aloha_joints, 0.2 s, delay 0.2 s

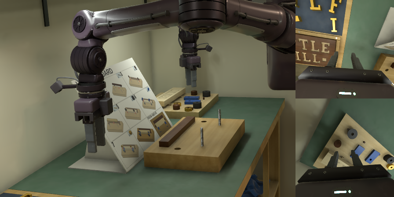R joints 110 58 -135 54 -73 25 48, 507 -577 89, 0 1 -100, -62 79 0, 40. L joints 119 57 -126 82 -81 16 111, 516 418 146, 0 0 -100, 0 -100 0, 42. Torso joints 750. Base. Camera 31 1461 514, 31 -92 -22, -95 -30 -6
[2.072, 1.003, -2.196, 1.425, -1.418, 0.285, 1.932, 0.38, 1.921, 1.010, -2.361, 0.940, -1.267, 0.440, 0.833, 0.37, 0.750, 0.000, 0.000, 0.000]

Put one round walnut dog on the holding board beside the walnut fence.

[2.072, 1.004, -2.196, 1.426, -1.417, 0.284, 1.932, 0.38, 1.872, 0.973, -2.395, 0.782, -1.261, 0.523, 0.730, 0.37, 0.750, 0.000, 0.000, 0.000]
